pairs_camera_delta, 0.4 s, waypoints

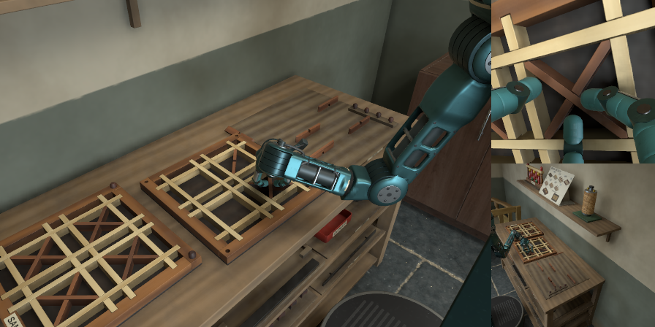R 73 46 1093, 2 50 87, -3 87 -50, 34, tips 0 -41 153, 15 9 152, -16 9 153. Base. Camera 745, 0 -80 -60

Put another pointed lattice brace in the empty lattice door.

position x=+98 y=-82 z=+65 rotation rx=-0.3 ry=+10.1 rz=+7.9 grip=-1 thumb thumb_x=+0 thumb_y=+0 thumb_z=+0 index index_x=+0 index_y=+0 index_z=+0 middle middle_x=-1 middle_y=+0 middle_z=+0 | base forward=+0 left=+0 turn_left=+0.0
